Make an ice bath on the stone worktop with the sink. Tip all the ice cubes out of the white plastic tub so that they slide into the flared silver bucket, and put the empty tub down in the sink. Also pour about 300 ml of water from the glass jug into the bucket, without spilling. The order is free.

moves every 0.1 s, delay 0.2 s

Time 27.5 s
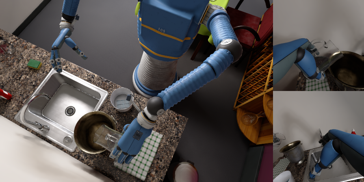C568 R391759396542562434428479434154t526483696i537667699m507668700r478668694e441640475 L477746269465593495533518593108t526486699i537354702m505352700r478353693e603674369

hold
Lt499476498
hold
hold
hold
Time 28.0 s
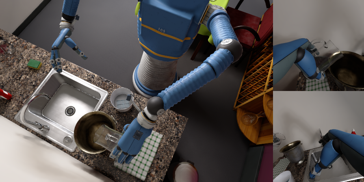C568 R391759396542562434428479434154t526483696i537667699m507668700r478668694e441640475 L477746269465593494533518593108t525486698i537354702m505352700r478353693e603674369

L502494501497500496500
L501493501496500493500
L499494502494500490500
L498495503494500489500
L498498504493500488500
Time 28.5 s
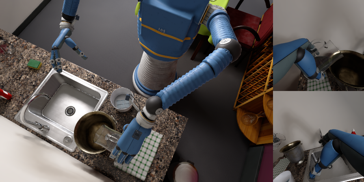C568 R391759396542562434428479434154t526483696i537667699m507668700r478668694e441640475 L477746269470595492534519592108t525486698i537354702m505352700r478353693e600673370

L498498504493500488500
L498497504493500489500
L499495504494500489500
L499494504495500492500
L499493504496500494500
